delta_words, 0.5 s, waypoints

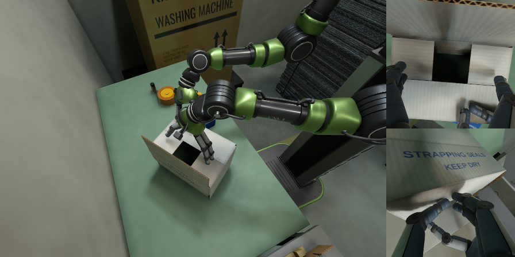R -41 542 365, 11 61 -79, 91 -39 -17, 4, tips 0 -11 145, 12 10 146, -12 11 146. L -45 536 275, -16 95 -26, -82 2 57, 126, tips 0 89 136, 12 -86 139, -12 -87 138. Base. Camera 1553, -4 84 55, 100 5 0

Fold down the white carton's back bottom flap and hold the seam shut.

R right 1 down 10 away 1 tipaway 1 tipright 1 open 22t500479505i500500500m500500500 L left 10 up 97 near 25 tipaway 9 cw 2 tipright 6t500484509i500515508m500514508 B500500500
